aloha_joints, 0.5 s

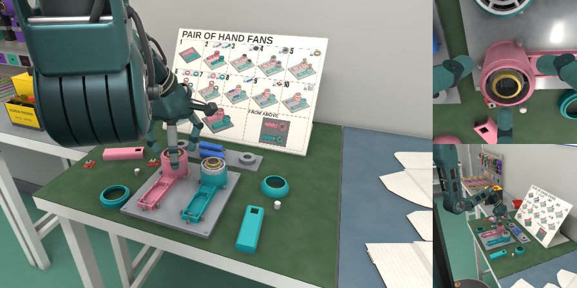R joints -56 -7 99 -36 -75 -114, 296 205 65, 0 0 -100, -99 11 0, 73, tips 0 -44 152, 39 22 152, -39 23 153. Torso joints 808. Base. Camera -22 -266 422, 59 62 -51, 72 -69 0
[-0.969, -0.115, 1.730, -0.627, -1.301, -1.992, 0.49, 0.000, -0.044, 0.152, 0.039, 0.022, 0.152, -0.039, 0.023, 0.153, 0.808, 0.000, 0.000, 0.000]

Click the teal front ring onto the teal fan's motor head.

[-1.264, -0.181, 1.884, -0.710, -1.541, -1.808, 0.55, 0.000, -0.049, 0.152, 0.042, 0.024, 0.152, -0.043, 0.024, 0.152, 0.808, 0.000, 0.000, 0.000]
